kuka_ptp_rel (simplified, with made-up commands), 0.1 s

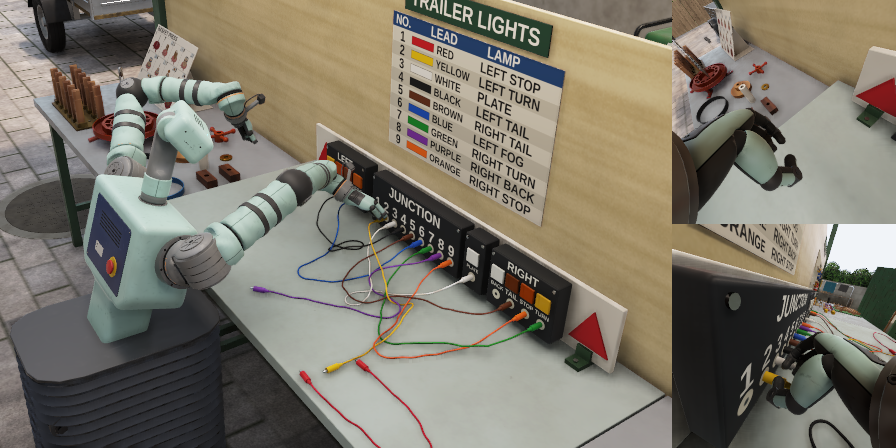R joints 128 15 -122 52 -134 107 -54, 736 -78 868, 60 -15 -79, 1 -98 19, 7, tips 15 25 90, 15 52 91, 6 37 59. L joints 151 91 -112 115 -126 110 -77, 548 313 992, 33 -30 -90, -17 -95 26, 10, tips 14 -23 91, 15 -56 91, 5 -36 62. Torso joints 99. Base. Camera -385 -1573 1918, 47 73 -50, 84 -54 0

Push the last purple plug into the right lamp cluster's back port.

R: PTP_REL {A1 3.22, A2 1.76, A3 0.17, A4 5.96, A5 0.48, A6 2.00, A7 1.59}
R: GRIP(6.1)
R: SET_middle({middle_x 0.0, middle_y 0.8, middle_z 1.7})
L: GRIP(10.4)
